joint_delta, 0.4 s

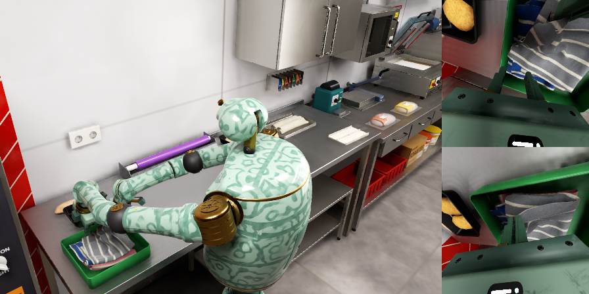R joints 67 -3 -83 52 77 -83 16, 556 37 81, 30 5 -95, -88 40 -25, 4. L joints 75 7 -84 38 -132 78 78, 640 123 108, 26 -3 -97, -88 40 -25, 40. Torso joints 522. Base. Camera -271 948 1105, 33 -81 -48, -92 -39 3

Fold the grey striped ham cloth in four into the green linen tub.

R500500500500500500500501 L522551489603490542535500 B500500500
